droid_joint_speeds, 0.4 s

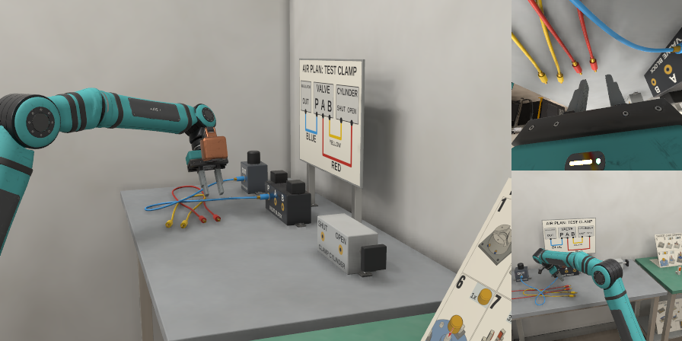R joints -19 22 78 -30 96 121, 815 146 78, -9 -55 -83, 98 -18 1, 32. Camera 48 -1340 461, 51 84 -19, 85 -52 -2

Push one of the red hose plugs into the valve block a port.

[0.02, -0.01, 0.02, 0.03, 0.01, 0.04, 0.71]
